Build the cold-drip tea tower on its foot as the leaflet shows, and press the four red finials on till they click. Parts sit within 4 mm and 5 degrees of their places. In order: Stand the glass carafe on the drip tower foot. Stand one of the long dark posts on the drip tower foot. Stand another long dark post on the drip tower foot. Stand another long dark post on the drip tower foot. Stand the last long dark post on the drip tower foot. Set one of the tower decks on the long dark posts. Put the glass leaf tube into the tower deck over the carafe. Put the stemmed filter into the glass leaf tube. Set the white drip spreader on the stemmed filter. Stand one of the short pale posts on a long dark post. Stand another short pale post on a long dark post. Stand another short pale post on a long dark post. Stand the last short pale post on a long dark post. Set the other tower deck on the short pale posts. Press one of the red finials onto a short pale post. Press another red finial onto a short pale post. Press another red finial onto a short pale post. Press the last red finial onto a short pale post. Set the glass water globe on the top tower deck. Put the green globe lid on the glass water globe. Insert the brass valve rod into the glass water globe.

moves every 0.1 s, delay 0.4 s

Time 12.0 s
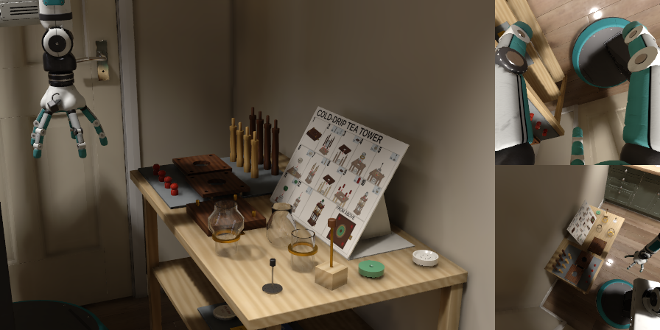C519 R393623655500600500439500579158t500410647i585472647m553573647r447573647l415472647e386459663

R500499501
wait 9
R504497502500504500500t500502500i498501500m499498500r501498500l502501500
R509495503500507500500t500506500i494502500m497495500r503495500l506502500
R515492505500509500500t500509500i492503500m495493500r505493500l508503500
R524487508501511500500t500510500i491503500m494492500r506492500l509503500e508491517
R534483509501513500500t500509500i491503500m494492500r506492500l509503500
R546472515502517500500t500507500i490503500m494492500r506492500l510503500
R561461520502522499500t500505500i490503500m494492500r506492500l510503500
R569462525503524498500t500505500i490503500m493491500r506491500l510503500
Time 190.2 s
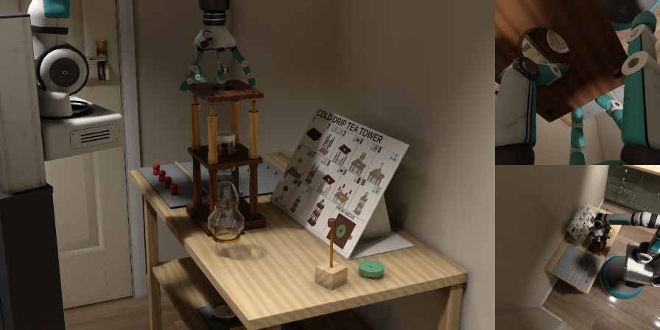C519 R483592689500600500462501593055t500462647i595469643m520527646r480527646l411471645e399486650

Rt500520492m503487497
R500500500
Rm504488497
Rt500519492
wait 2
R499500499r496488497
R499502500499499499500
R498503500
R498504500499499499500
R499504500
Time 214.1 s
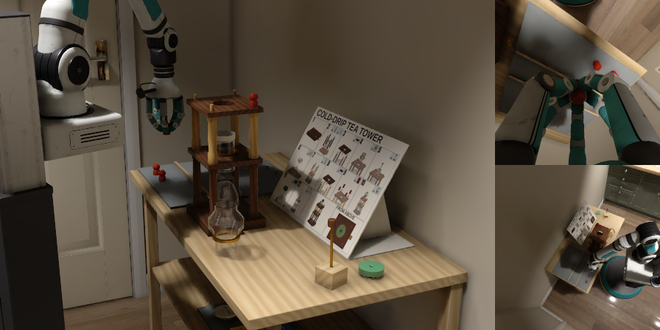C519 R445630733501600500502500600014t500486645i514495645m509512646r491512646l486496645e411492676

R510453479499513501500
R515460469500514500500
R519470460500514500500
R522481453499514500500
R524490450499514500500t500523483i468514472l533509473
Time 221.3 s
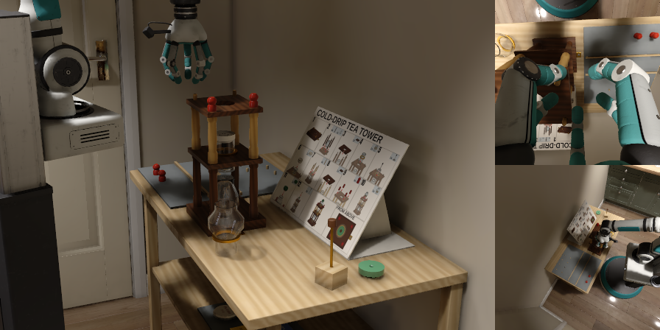C519 R464589695500600499553500585056t500464646i534489647m521529646r479529646l465489646e386486642

R478519544501485501500
R479521544501486501500
R480525543501486500500
R482532538501486500500
R484538533501486501500
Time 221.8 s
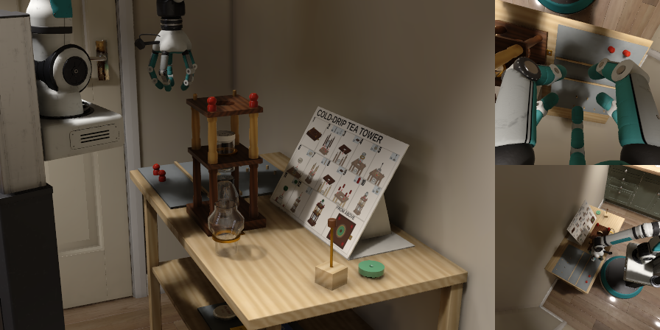C519 R452599720500600499529501596056t500464646i534489647m521529646r479529646l465489646e397486651

R488544525501487501500
R491548518501487500500
R495551510502488500500
R498553504501489500500
R500554500501491500500
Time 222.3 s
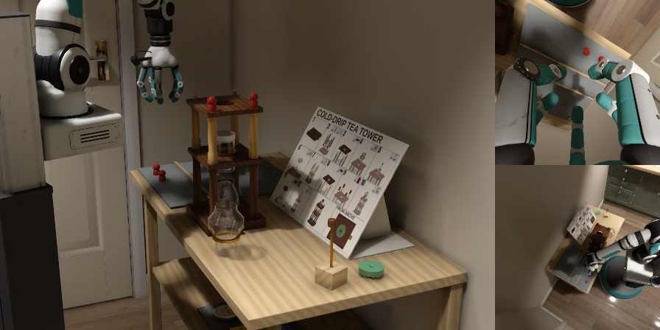C519 R441614742500600499503501600056t500464646i534489647m521529646r479529646l465489646e406489670

R500554499501492500500
R500550497501493500500
R499544498501494500500
R500534498501496500500
R500523499
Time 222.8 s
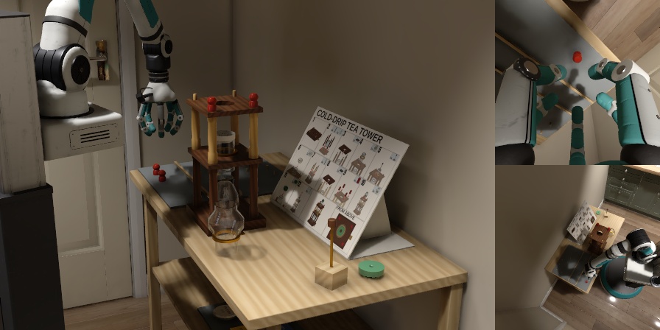C519 R439642748500600499482501598056t500464646i534489647m521529646r479529646l465489646e414499691

R500512498500499499500
hold
hold
hold
R500504499501500501500i499500500
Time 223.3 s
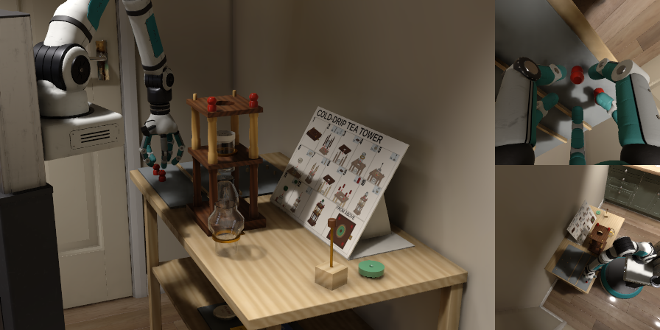C519 R439664748500600500473500596056t500464646i534489647m521529646r479529646l465489646e420511704

R500510498t500504500i495501500m498497500r502497500l504501500
R500513498t500507500i492502500m496494500r504494500l507502500
R499514498t500510500i490503500m494492500r506492500l510503500
R500512499t500511500i489504500m493491500r507491500l511503500
R500509499t500511500i489504500m493490500r507490500l511504500
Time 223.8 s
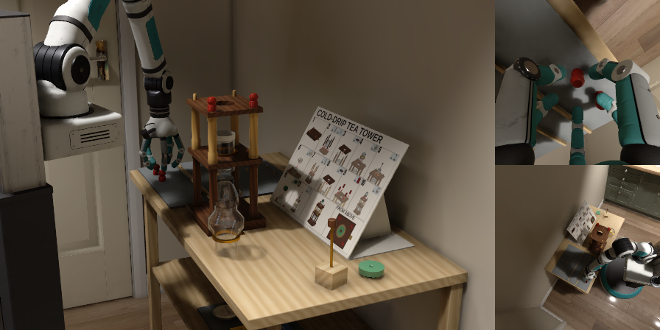C519 R439666748500600500472500596056t500464646i534489647m521529646r479529646l465489646e420513706

R500504499t500511500i489504499m493490500r507490500l511504500
Rt500504500i494502499m497496500r503496500l505502500
Rt500505500i496501500m497496500r503496500l505502500
Rt500506497i491503495m495492495r506492495l508502495
Rt500517490i476508484m485479484r515479484l523507484
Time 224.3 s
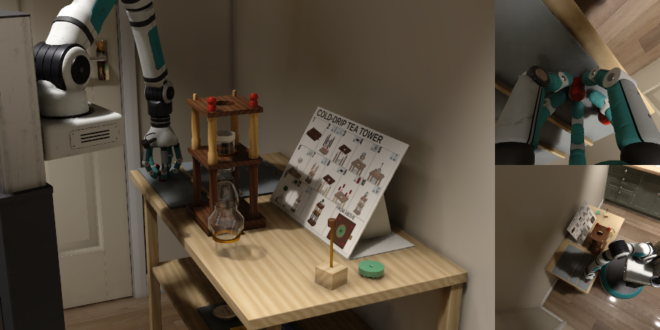C519 R439673748499600500472500596030t500478646i521493647m513519647r486519647l478493647e422517709

Rt500525482i466511471m479471471r521471471l533511472
Rt500520486i472510478m482476478r518475478l528509479
Rt500514491i480507486m487482486r513482486l521506486
R500498499m487482485r513481485
R500491499t500515490i478508484m486481484r513480484l523507484
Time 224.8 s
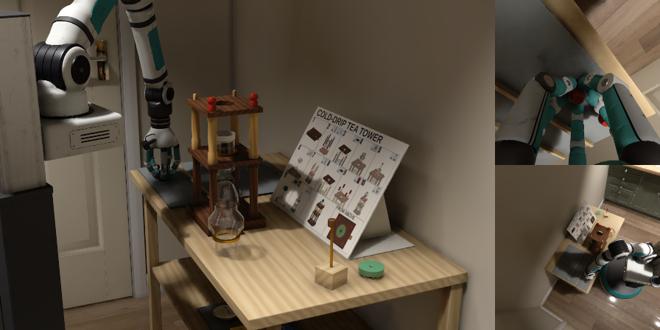C519 R439674748499600500472500596016t500485646i514495646m509513646r490514646l485495646e422518710

R500483499t500516490i477509484m486480484r514479484
R500472499501502500500i477509483m486480483r514479483l524507483
R500463498500503500500t500517490m485479483
R502455496500505500500
R504451495500506500500t500518488i475510481m484478481r516477481l526508481
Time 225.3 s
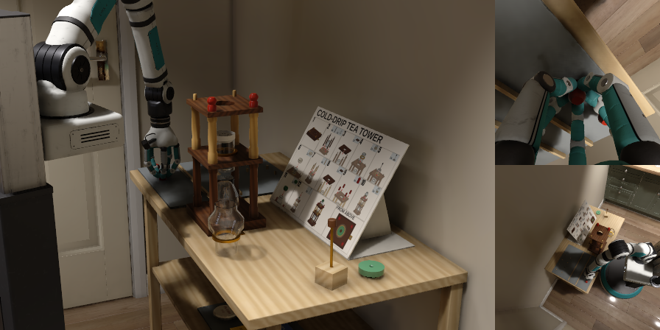C519 R439672748499600500472500596015t500485645i513495646m509512646r491513646l485495646e422517709

R508450492500507500500t500521486i472511478m482476478r517475478l529509478
R512452488500509500500t500523484i469512474m481473474r519472474l532510474
R517455483499510500500t500524483i468512472m480472472r520471472l533510472
R521457480499510500500
R524461477500511500500
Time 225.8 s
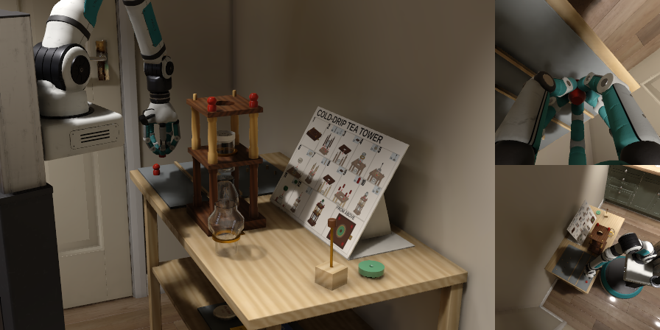C519 R440652747500600501479499598015t500485645i513495646m509512646r491513646l485495646e417503696

R527465474500512500500
R529468472499512500500
R531469471499512500500m480471471r520470471l534510471
R531470471500512500500
R531470471500512499500
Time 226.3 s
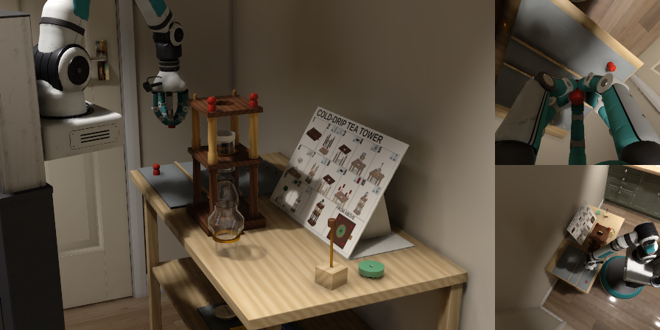C519 R449627738500600501497499600014t500486645i513495645m508512646r491513646l485495645e412492676

R531470471499512499500
R531470471499511500500
R531470471499510500500
R531470471499510500500
R531471470500509500500
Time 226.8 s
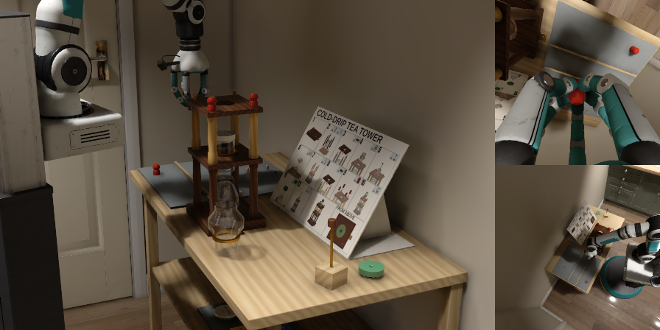C519 R466610722500600501520499598014t500486645i513495645m508512645r491513645l485495645e409488662

R531473470500508499500
R529478472499507499500
R526485475499506500500
R519497482499504500500
R511506490
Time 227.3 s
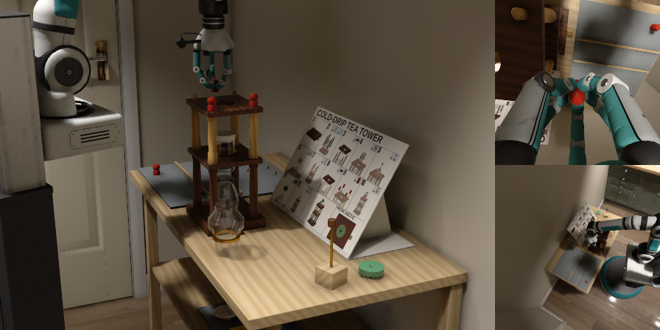C519 R483594707500600501539499592014t500486645i513495645m508512645r491513645l485495645e407487656

R504506495500501499500
hold
hold
hold
hold
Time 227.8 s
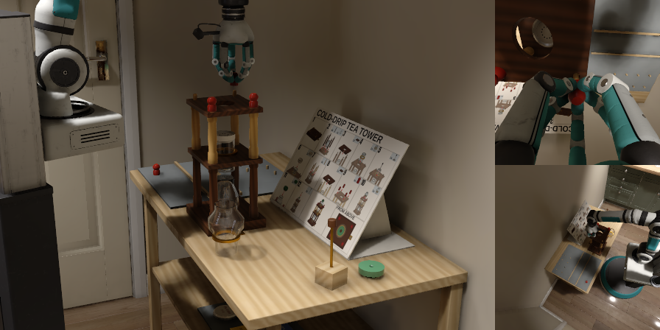C519 R495589696500600500547500588014t500486645i513495645m508512645r491513645l485495645e411487655

R499501500
R498504500
R498505499
R499504499
R499504499t500524482i468513472r519469471l534511471
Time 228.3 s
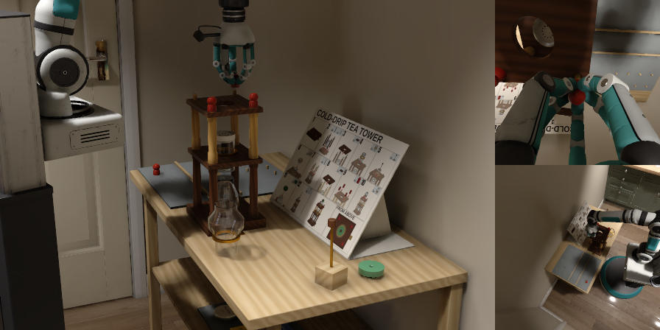C519 R496590695501600500548499588014t500486645i513495645m508512645r491513645l485495645e410487655

R499505499
R499505499
R500504499t499525482i467512471m480470470r520469470l535511470
R500504499m480470469r520468469l535511469
R500504499
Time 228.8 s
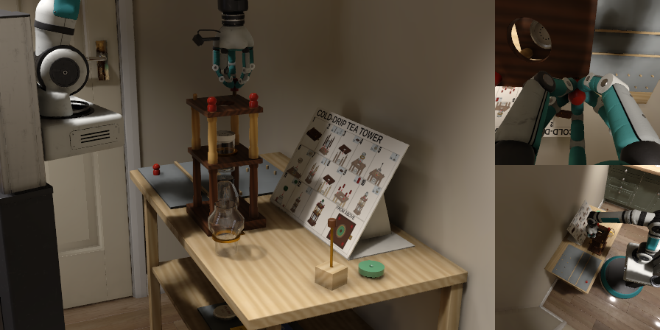C519 R495593696501600500548499588014t500486645i513496645m508512645r490513646l485495645e411487655

R499503499t499525482
hold
hold
hold
R500502498
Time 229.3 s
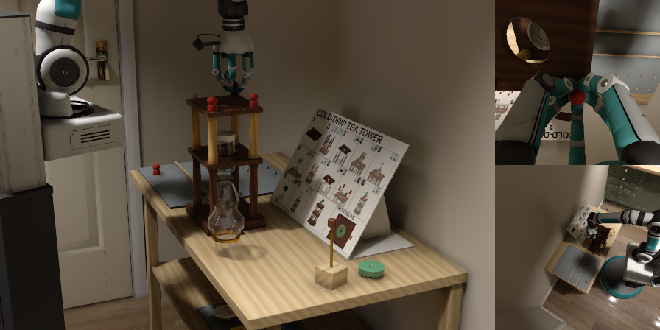C519 R495595696501600500548500588014t500486645i513496645m508512645r490513646l485495645e412488656

R500504498
R499505499
R499507499
hold
hold
R499503499t499525481i467513470m480469469l536512468
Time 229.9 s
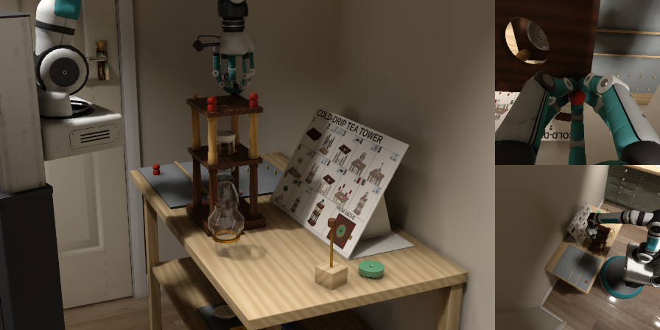C519 R495596695501600500548499588014t500486645i513496645m508512645r490513645l485495645e412488656

R499500499
hold
hold
hold
Rt499520487i473511479m484475478r516474478l529510477
Rt500507496i490504494m494491494r506490494l511504494
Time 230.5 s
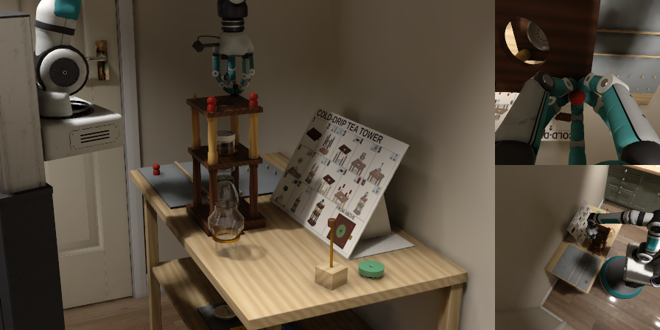C519 R495596695501600500548499588014t500486645i513496645m508512645r490513645l485495645e412488656

Rt500499500i500500501m500500501r500499500l500500501
R500500499i501500500m501500500r500501500l499500500
Rt500500499m500500499
Rt500500499i500500499m500500499r500500499l500500499
Rt500501499m500499499l501500499
R499494499t500497500i502500499m502502499r498502499l498499499
R499486499t500491501i510498500m506507500r496506500l493498500
R497475502500499500500t500486501i515496500m509512500r493510500l488496500
R494467505500497500500t500486501i516495501m509512501r493510501l487496500
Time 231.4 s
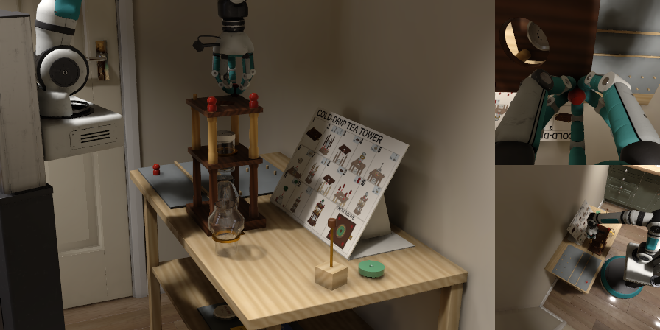C519 R495596695501600500548499588019t500483645i515495646m509514646r489515646l482494646e413488656

R485474515500496500500t500489501i512496501m507510501r493509501l489496501
R474490526500495500500t500495501m504505501r496506501
R469508532500494501500t500498500
R470522531500493501500l499500500
R472530530500492500500
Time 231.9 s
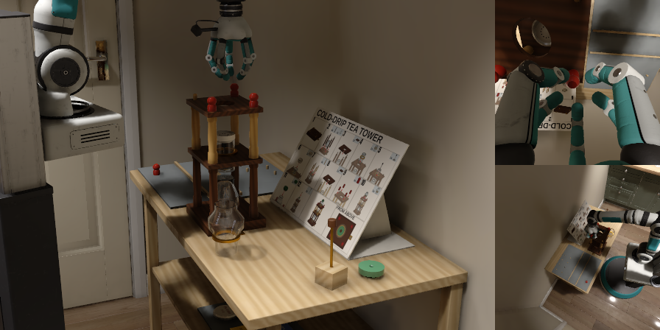C519 R493585698501600500545499589047t500468646i530491646m518525646r482525646l470490646e408487654

R472532529501491500500
R472532528501490501500
R472531528501489501500
R472532528501489500500
R472531528501488500500
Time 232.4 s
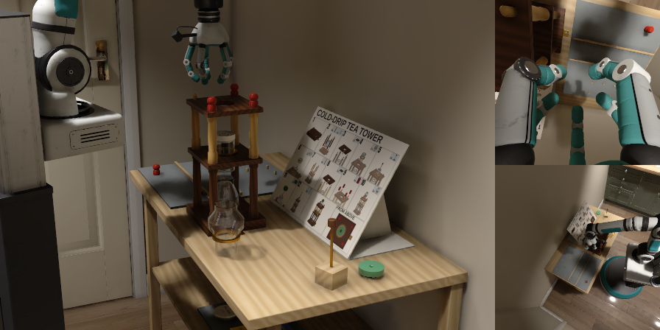C519 R477594715501600499533500594055t500464646i534489646m521529646r479529647l466489646e406487656

R472531528500488501500
R473531528500489501500
R473532528501489500500
R472532528501488500500
R472531528501488500500
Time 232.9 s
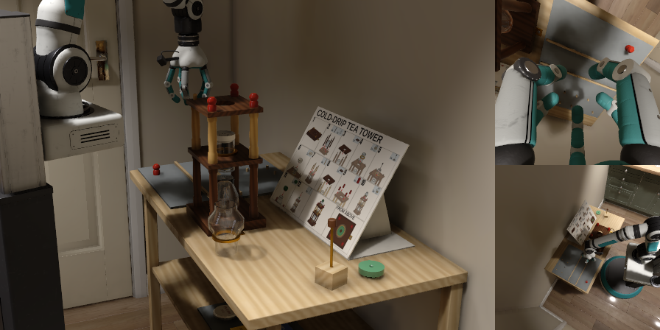C519 R462612731500600499512501599055t500464646i534489646m521529646r479529647l466489646e410489666

R473531528501489500500
R474533526501490501500
R476536525501491501500
R479539522501492500500
R481542519501492500500
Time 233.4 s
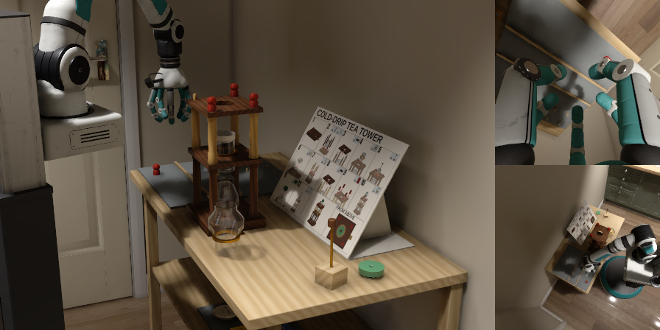C519 R446630748500600499491501600055t500464646i534489646m521529646r479529647l466489646e413495682

R485541514501493500500
R491539509501495500500
R495531504501497500500
R498522500501498500500
R499512499
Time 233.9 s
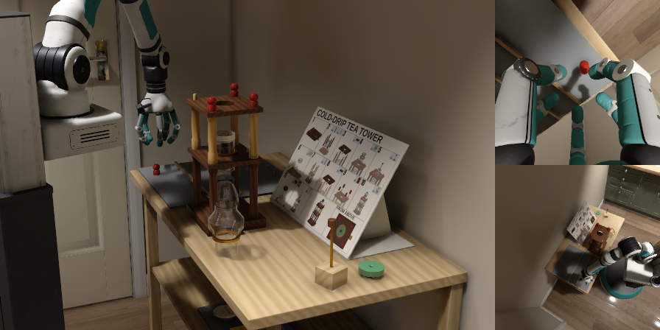C519 R434652760500600499474501597055t500464646i534489646m521529646r479529647l466489646e414506701

R500504499500499500500
hold
hold
R500503499501500500500r500499500
R500509499t500504500i497501500m498497500r502497500l504501500
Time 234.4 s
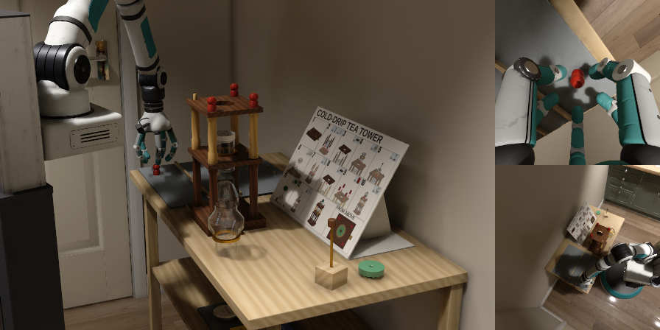C519 R432665762500600499470501595055t500464646i534489646m521529646r479529647l466489646e415516711

R500513498t500507500i493502500m496494500r505494500l507502500
R500514498501500500500t500510500i490503500m494492500r506492500l510503500
R500512499t500510500i489503500m493491500r507491500l511503500
R500509499t500511500i489503500m493490500r507490500l511504500
Rt500511500i489504500m493490500r507490500l511504500
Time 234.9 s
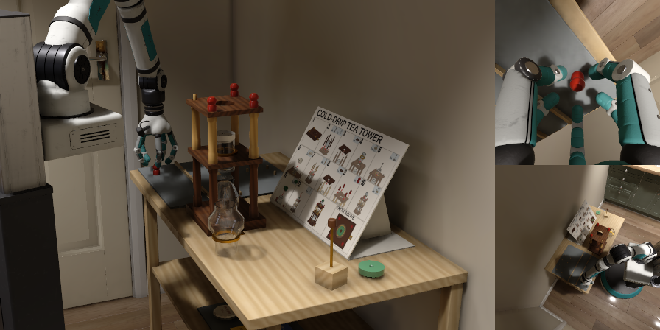C519 R432668762500600500469500595052t500466646i533489646m520527647r480527647l468490647e416518712

R500500499t500503498i495502497m496495497r504495497l506502497
Rt500513493i480507489m488483488r512483488l520506488
Rt500524484i469510476m480473475r520473475l531510476
Rt500530479i463512468m477468467r523468467l537513467
hold
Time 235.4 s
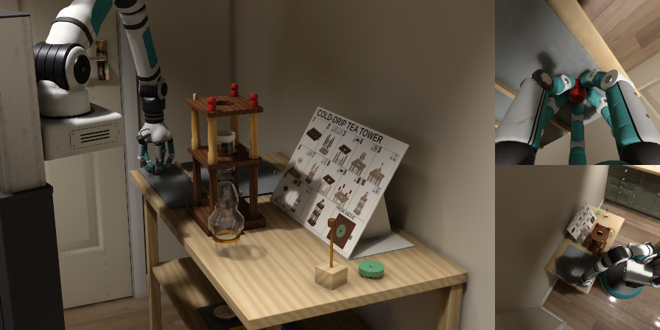C519 R432673762500600500469500595020t500482647i518494647m511514647r490514647l483495647e417521715

Rl537512467
Rr522468467l537511467
R500498499
R500491499
R500482498500501500500
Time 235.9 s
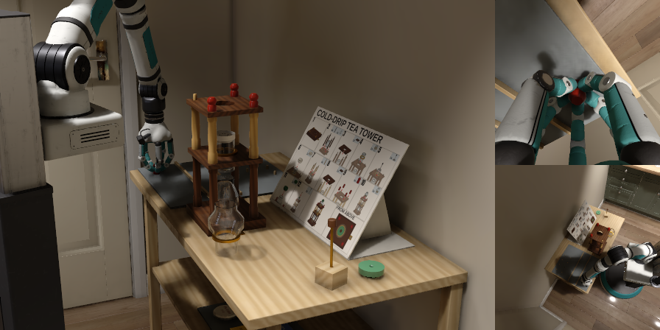C519 R432673762500600500469500595014t500485644i514495644m508512644r492512645l486496645e417521715

R500470497500502500500
R501462495500503501500
R504454492500505501500
R506451487500507500500
R509451481500508500500
R511454475499508500500
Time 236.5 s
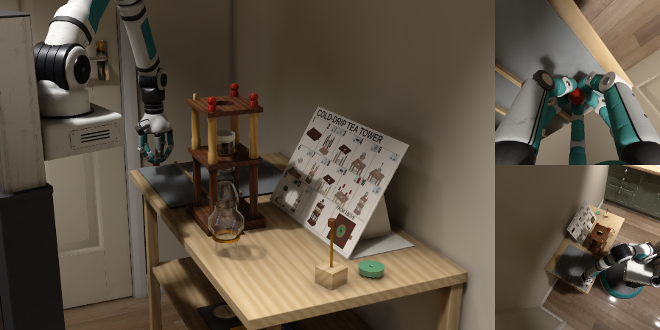C519 R433664762500600500471500596014t500485644i514495644m508512644r492512645l486496645e416516711

R514458470499510500500
R516462467500511500500
R517465464500511500500
R518468461499512500500m479468468r521468467
R518469460499512500500
